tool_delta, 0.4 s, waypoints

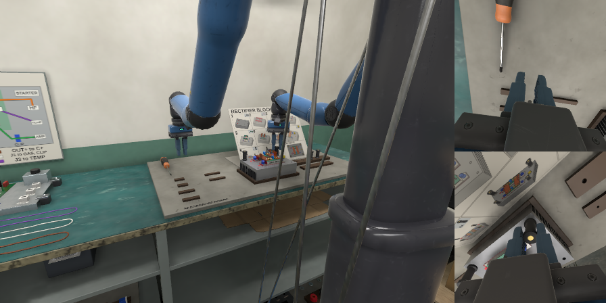R 230 273 1000, -1 100 1, 100 1 -10, 20. L -203 279 942, 0 100 0, 91 0 42, 18. Base. Camera 386, 0 28 96, 100 1 0

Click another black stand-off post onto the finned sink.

R500500500500500500515 L500500500 B500500500
